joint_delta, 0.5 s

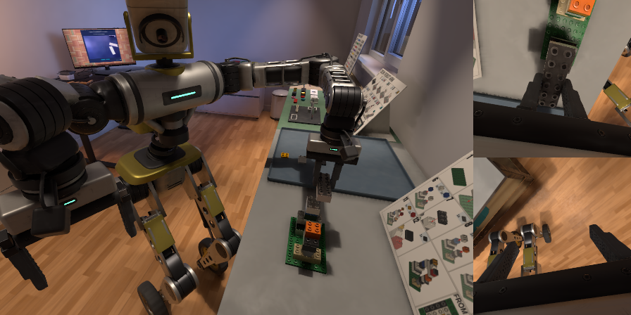R joints -10 117 17 123 115 -80 37, 332 -327 225, 0 0 -100, 0 -100 0, 110. L joints 98 40 -96 98 96 -88 -3, 459 163 159, 0 0 -100, -87 -49 0, 31. Torso joints 328. Base. Camera 641 -339 520, -60 61 -51, 71 70 1

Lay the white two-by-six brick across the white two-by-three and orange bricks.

R502501501499503497499500 L477391500429491515533489 T498 B500500500
